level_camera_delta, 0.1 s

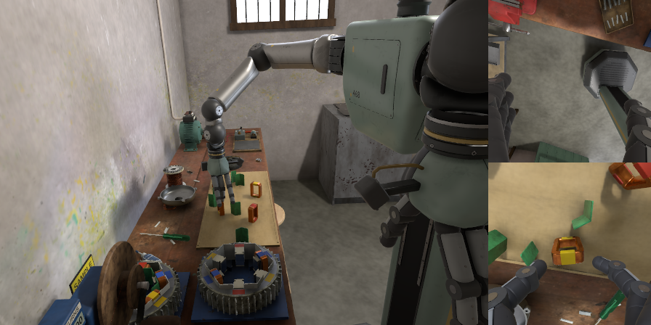R -113 552 1056, 1 100 -3, 29 -3 -96, 53, tips 0 -36 145, 23 103 129, 0 35 147, -23 99 132. L 186 249 268, 0 100 0, -16 0 99, 126, tips 0 76 145, 23 -74 147, 0 -74 147, -23 -74 147. Base. Camera 649, -2 38 93, 100 4 0

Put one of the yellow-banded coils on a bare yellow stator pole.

R499508501501501500501i500500500m500501500r500504496 L500500500 B500500500
